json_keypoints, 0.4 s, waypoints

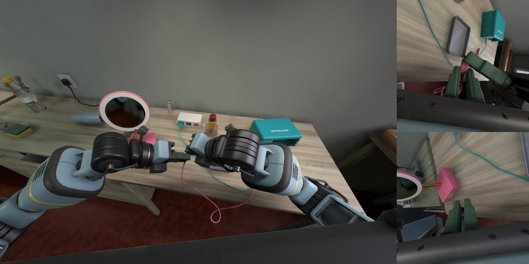R 446 -1 161, 51 52 -68, -18 -71 -68, 7. L 421 18 158, 25 -75 -61, -17 -66 73, 12. Base. Head -5 47. Camera 183 -6 535, 68 -6 -73, -9 -100 0
{"right": {"points": [383.9, -64.3, 242.8, 448.1, 8.3, 170.7, 443.3, -10.9, 152.2]}, "left": {"points": [391.1, 108.4, 231.8, 418.1, 7.8, 170.1, 423.6, 28.8, 146.6]}, "base": [0.0, 0.0, 0.000], "head": [-0.088, 0.819]}

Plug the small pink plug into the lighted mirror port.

{"right": {"points": [383.8, -65.1, 242.7, 447.4, 5.0, 168.2, 443.8, -9.1, 154.5]}, "left": {"points": [390.9, 107.1, 232.1, 419.1, 10.6, 165.8, 422.6, 23.8, 151.1]}, "base": [-0.2, -0.9, 0.000]}
